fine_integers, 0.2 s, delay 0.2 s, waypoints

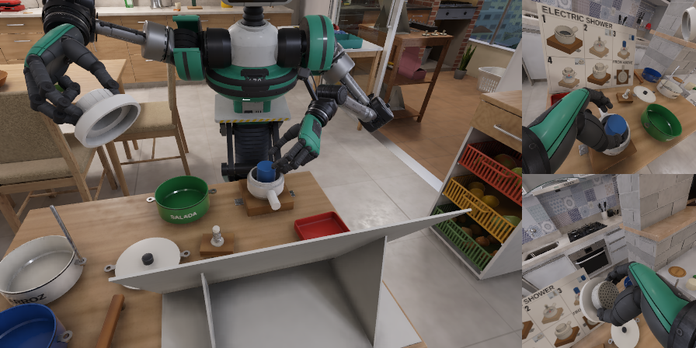R 638 -277 344, 46 62 -64, 80 -60 -1, 50, tips 14 14 124, 24 79 126, 6 80 126, -10 43 56, -22 42 51. L 465 18 125, 3 -76 -64, -100 -4 1, 53, tips 15 -13 124, 23 -82 126, 7 -82 125, -10 -40 66, -21 -39 59. Base. Camera 1049 -89 508, -80 10 -59, 11 99 2
63844,-27722,34443,-22727,-11210,-10646,5048,1382,1386,12427,2366,7892,12562,649,7977,12560,-1042,4281,5599,-2196,4215,5121,46460,1850,12546,17441,-16693,8049,5326,1525,-1330,12438,2348,-8160,12564,651,-8153,12537,-983,-4036,6579,-2104,-3924,5915,0,0,0

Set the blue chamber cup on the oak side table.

63729,-27666,34340,-22668,-11397,-10581,3506,1621,3932,11931,2229,6754,12425,612,6715,12262,-1055,4247,5606,-2133,4130,5180,46482,237,10346,17520,-16671,8106,5431,1516,-1194,12435,2354,-8254,12567,654,-8131,12534,-955,-4048,6630,-2099,-3911,5928,54,12,2
